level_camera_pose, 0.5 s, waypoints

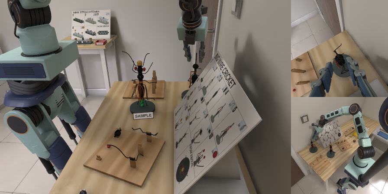R 190 276 812, 22 84 50, 92 0 -39, 36. Base. Camera 489, -2 49 87, 100 5 0
R548569453522584550592500461036 B500500500

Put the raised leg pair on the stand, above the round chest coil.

R527571423545585527553500415036
